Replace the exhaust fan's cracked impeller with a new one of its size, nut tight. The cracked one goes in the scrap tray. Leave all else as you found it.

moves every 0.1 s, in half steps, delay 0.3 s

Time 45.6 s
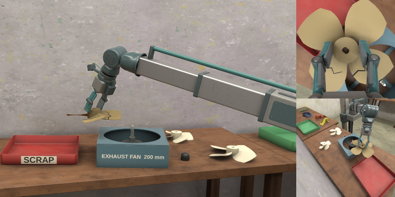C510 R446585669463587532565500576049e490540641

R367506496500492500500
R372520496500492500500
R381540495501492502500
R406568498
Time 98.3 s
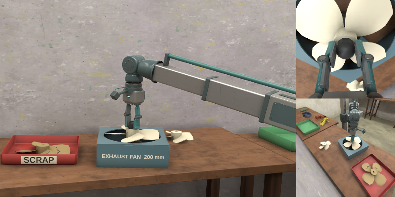C510 R489600670500600500432500574033e510547657

hold
hold
R502500499500506500518
hold
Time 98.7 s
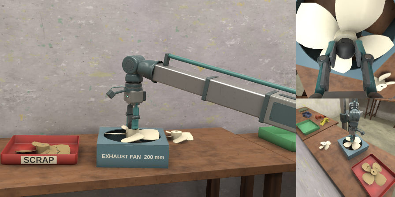C510 R489600670500600500453500588033e510547657

hold
hold
hold
hold
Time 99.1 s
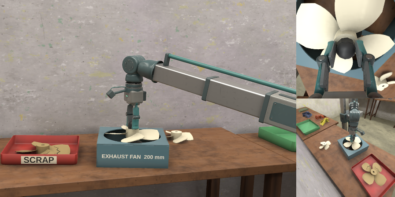C510 R489600670500600500455500589041e510547657

R500496500500500500504
R500480500
R502458499501500502506
R508432495505500508500
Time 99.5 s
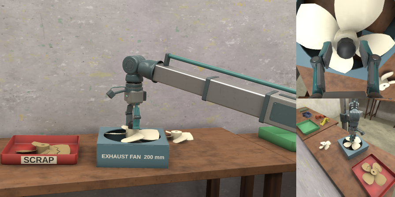C510 R489600670500600500456500590053e510547657

R519418488510500515505
R530420484514500526500
R538432478519500533500
R540444477522500536500
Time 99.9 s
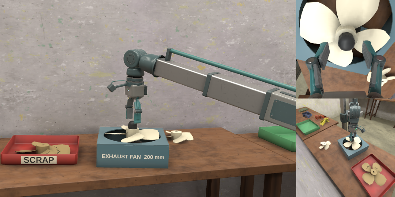C510 R489592670498600502456497590063e511542657

R541450474523500537505
R537456477521500534500
R532462480518500529500
R520474487512500519500
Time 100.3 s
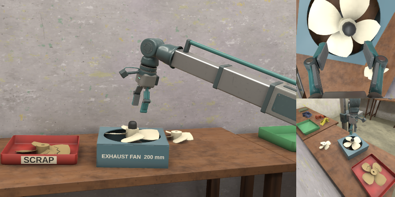C510 R496579666477596514458477588070e530532645

hold
hold
hold
hold
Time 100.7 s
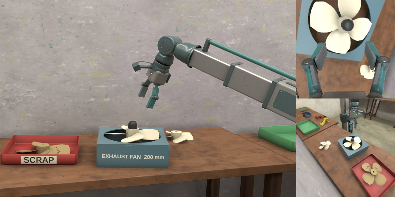C510 R501574663465591522462465586071e540531639

hold
hold
hold
hold
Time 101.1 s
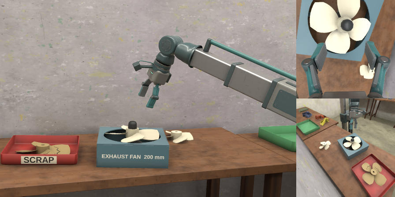C510 R501574663464591522462464586071e541531638

hold
hold
hold
hold
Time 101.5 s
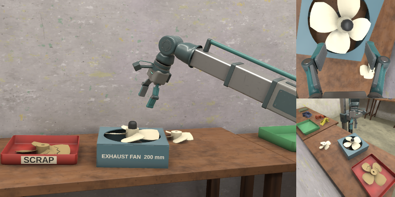C510 R501574663464591522462464586071e541531638

done
